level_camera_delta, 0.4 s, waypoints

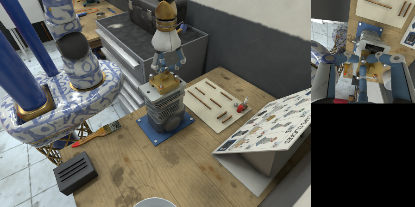R 21 363 502, -1 100 0, 32 1 -95, 20, tips 0 -18 132, 16 9 132, -16 9 132. Base. Camera 622, -3 73 68, 100 4 0

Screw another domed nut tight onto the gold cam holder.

R501499500501395499501t500500500i499500500m501500500
